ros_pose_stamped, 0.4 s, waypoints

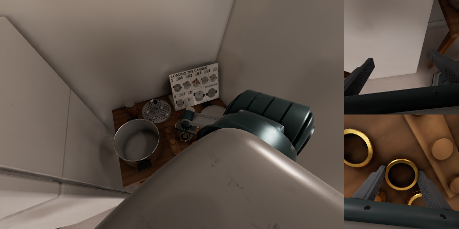R 315 -386 773, 0 0 -100, 90 43 0, 72. L 315 373 920, 61 -27 -74, -40 -92 0, 128. Base. Head -44 56. Camera 102 -51 1634, 40 -39 -83, -70 -71 0
right_pose: {position: {x: 0.3149, y: -0.3858, z: 0.7733}, orientation: {x: -0.532, y: -0.847, z: 0.001, w: 0.001}}
right_gripper: {position: 0.0722}
left_pose: {position: {x: 0.3146, y: 0.3734, z: 0.9204}, orientation: {x: 0.914, y: -0.193, z: 0.350, w: 0.072}}
left_gripper: {position: 0.1280}
base: {forward: 0.0000, left: 0.0000, turn_left: 0.000}
head: {pan: -0.775, tilt: 0.974}

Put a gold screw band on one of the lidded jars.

right_pose: {position: {x: 0.3142, y: -0.3837, z: 0.7866}, orientation: {x: -0.513, y: -0.858, z: 0.000, w: 0.002}}
right_gripper: {position: 0.0622}
left_pose: {position: {x: 0.3148, y: 0.3733, z: 0.9204}, orientation: {x: 0.914, y: -0.192, z: 0.350, w: 0.072}}
